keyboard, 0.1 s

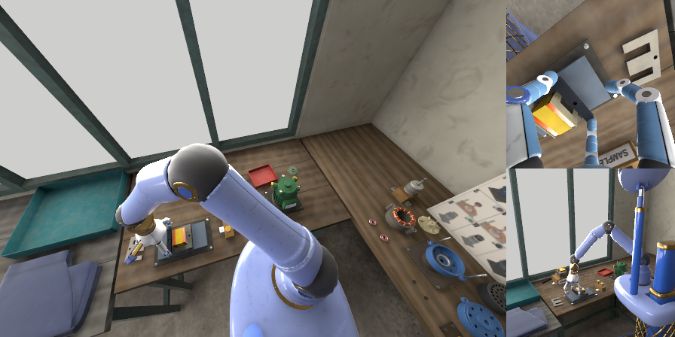R -357 694 182, -11 99 -4, -70 -5 71, 87, tips 0 -62 146, 29 17 145, -50 32 146. Base. Camera 755, 0 79 61, 100 0 0

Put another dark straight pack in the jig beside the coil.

> d2 f2 w1 x15
